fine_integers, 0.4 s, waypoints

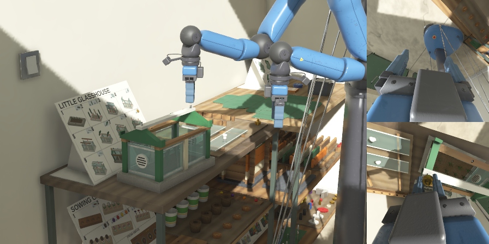R 511 94 243, 0 0 -100, 1 100 0, 25. L 212 252 216, 0 0 -100, 0 -100 0, 94. Base. Camera 384 2105 734, 7 -96 -28, -100 -8 1
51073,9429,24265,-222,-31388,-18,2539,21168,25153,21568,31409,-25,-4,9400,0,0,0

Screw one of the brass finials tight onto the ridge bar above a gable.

51025,9434,23436,-222,-31306,131,0,21157,25145,21570,31410,-25,-3,9400,-8,-14,-1
